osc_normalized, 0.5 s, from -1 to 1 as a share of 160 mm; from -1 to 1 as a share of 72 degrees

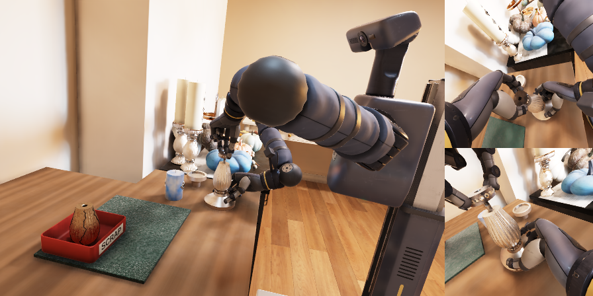R 428 124 28, 53 64 -56, 77 -63 0, 41, tips 18 8 125, 17 85 126, 6 44 67, -10 41 60, -22 40 54. L 430 128 173, 0 0 -100, -68 73 0, 33, tips 15 -23 124, 23 -70 125, 6 -72 125, -10 -42 56, -22 -42 51. Camera 154 874 397, 35 -90 -26, -91 -39 11

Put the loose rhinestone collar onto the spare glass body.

[0.000, 0.000, 0.000, 0.000, 0.000, 0.000, 0.46, 0.000, 0.000, 0.000, 0.000, 0.000, 0.000, 0.000, 0.000, 0.000, 0.000, 0.000, 0.000, 0.000, 0.000, 0.000, -0.005, 0.000, -0.050, 0.000, 0.000, 0.000, 0.62, 0.000, 0.000, 0.000, 0.000, 0.000, 0.000, 0.000, 0.000, 0.000, 0.000, 0.000, 0.000, 0.000, 0.000, 0.000]
